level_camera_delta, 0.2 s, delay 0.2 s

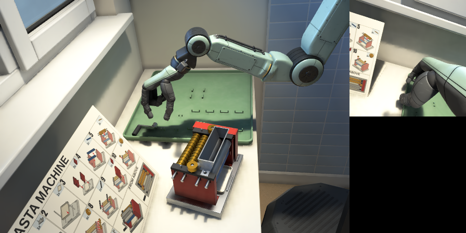R -119 584 821, -10 95 -30, -94 2 35, 22, tips 19 27 149, 20 84 150, 8 52 89, -13 49 80. Base. Camera 720, -7 59 81, 99 11 0

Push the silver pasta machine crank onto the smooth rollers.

R432546582498498502487t500510499i501490499m500501500r500500499 B500500500
